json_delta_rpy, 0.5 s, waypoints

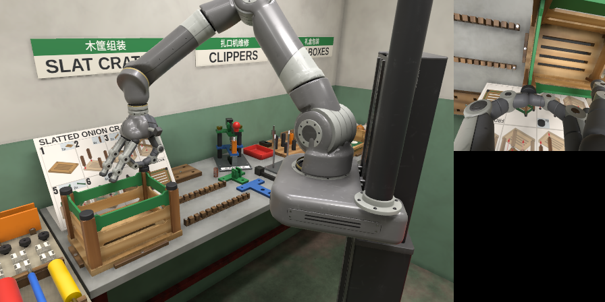R 601 -10 172, 1 0 -100, 44 90 0, 0, tips 0 -11 155, 30 118 163, 0 6 157, -30 118 163. Base. Camera 54 801 570, 29 -89 -34, -95 -31 0

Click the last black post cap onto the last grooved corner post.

{"arm": {"position": {"x": -1.9, "y": -0.6, "z": -20.0}, "rotation": {"roll": 0.2, "pitch": 0.4, "yaw": 0.0}, "thumb": {"thumb_x": 0.0, "thumb_y": 4.7, "thumb_z": -1.1}, "index": {"index_x": 0.0, "index_y": -15.2, "index_z": 10.3}, "middle": {"middle_x": 0.0, "middle_y": -8.9, "middle_z": -3.1}, "ring": {"ring_x": 0.0, "ring_y": -15.3, "ring_z": 10.3}}, "base": {"forward": 0.0, "left": 0.0, "turn_left": 0.1}}
